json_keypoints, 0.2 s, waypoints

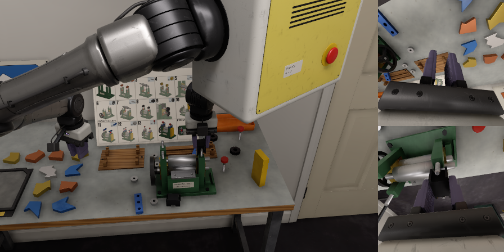R 230 5 186, 0 0 -100, -52 -85 0, 29. L 414 341 189, 0 -1 -100, 88 48 0, 18. Base. Camera -422 521 830, 66 -48 -57, -59 -81 -1
{"right": {"points": [230.8, 5.0, 306.2, 242.9, 25.6, 186.1, 217.6, -16.0, 186.3]}, "left": {"points": [414.0, 341.4, 309.4, 430.6, 349.9, 189.4, 396.9, 331.5, 189.5]}, "base": [0.0, 0.0, 0.000]}

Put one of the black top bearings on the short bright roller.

{"right": {"points": [229.6, 4.1, 297.2, 235.3, 12.3, 177.2, 224.8, -4.7, 177.2]}, "left": {"points": [413.9, 341.4, 309.4, 430.5, 349.9, 189.4, 396.9, 331.5, 189.5]}, "base": [0.0, -0.2, 0.000]}
